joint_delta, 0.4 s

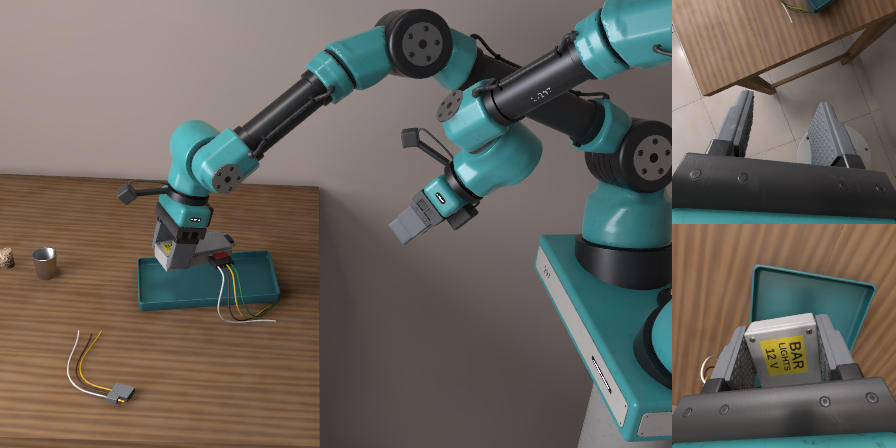R joints -9 61 67 -22 40 -1, 835 -133 86, 27 13 -95, 39 -92 -1, 55. L joints -25 19 126 99 -18 54, 472 47 244, 59 -21 -78, -57 -79 -22, 54. Camera 769 1246 984, -13 -84 -52, -99 12 6

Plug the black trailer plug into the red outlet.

R521542484442495591490 L500500500502500498500
